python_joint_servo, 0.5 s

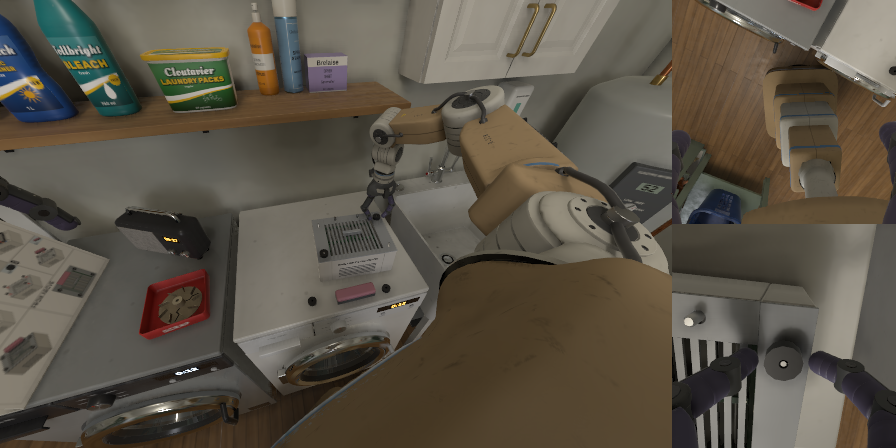R joints 100 60 -126 65 -67 16 -143, 382 -568 126, 0 0 -100, -50 -86 0, 34, tips 0 -26 146, 0 25 147. L joints 156 -10 -146 72 -36 80 -91, 398 95 486, 0 0 -100, 0 -100 0, 126, tips 0 75 146, 0 -74 147. Torso joints 622. Base. Head -45 44. Camera 74 -61 645, 51 -51 -70, -71 -71 0
right.servo_j([1.752, 1.039, -2.201, 1.131, -1.168, 0.277, -2.494])
right.gripper.move(0.034)
right.move_thumb(0.000, -0.026, 0.146)
right.move_index(0.000, 0.025, 0.147)
left.servo_j([2.715, -0.179, -2.544, 1.256, -0.631, 1.399, -1.582])
left.gripper.move(0.126)
left.move_thumb(0.000, 0.075, 0.146)
left.move_index(0.000, -0.074, 0.147)
torso.move(0.622)
base.move(0.000, 0.000, 0.000)
head.move(-0.784, 0.769)

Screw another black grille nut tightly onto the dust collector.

right.servo_j([1.764, 1.038, -2.220, 1.139, -1.158, 0.281, -2.591])
right.gripper.move(0.025)
right.move_thumb(0.000, -0.020, 0.146)
right.move_index(0.000, 0.020, 0.147)
